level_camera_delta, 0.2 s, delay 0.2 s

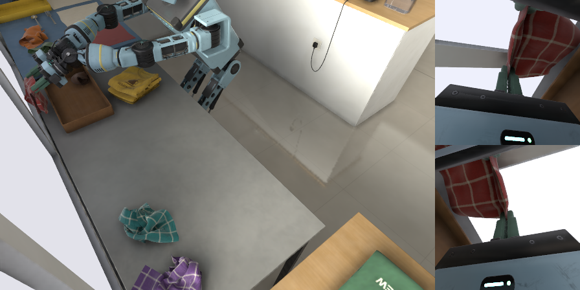R -851 782 1077, -75 35 -56, -28 -94 -22, 3. L -790 784 989, -74 36 -56, 29 93 21, 4. Base. Camera 954, 0 76 65, 100 0 0

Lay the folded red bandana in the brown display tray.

R505512503502500497501 L505512503502500497501 B500500500
